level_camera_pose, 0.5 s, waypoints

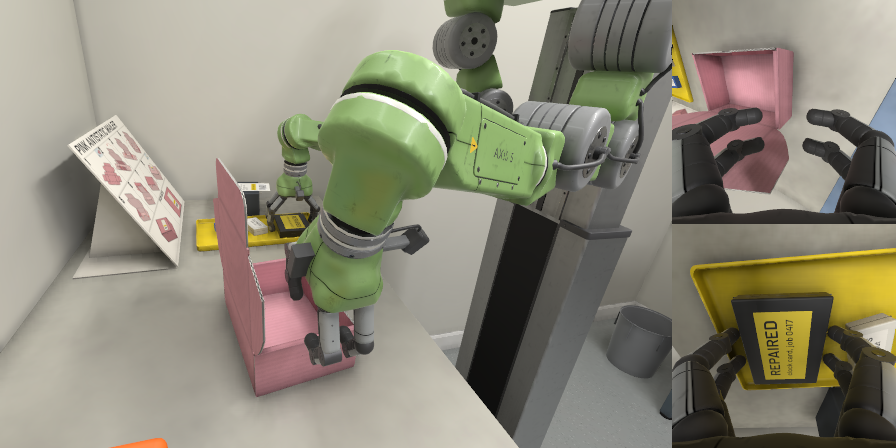R -96 389 921, -4 99 13, -95 0 -30, 98, tips 19 -57 147, 18 57 146, -18 56 147, -18 -57 147. L -4 259 340, -17 90 40, 36 43 -83, 43, tips 19 30 130, 18 -29 130, -18 -29 131, -18 29 131. Base. Camera 410, 3 39 92, 100 -7 0
R476597480496599513405500470098t500500500i500500500m500500500r500500500 L499565335483590540536543417043t500500500i500500500m500500500r500500500 B500500500

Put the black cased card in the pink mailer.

R476598480496599513405500470075t500505500i500492501m500493500r500507500 L499565335483590540537543417043t500499500m500500499r500500499
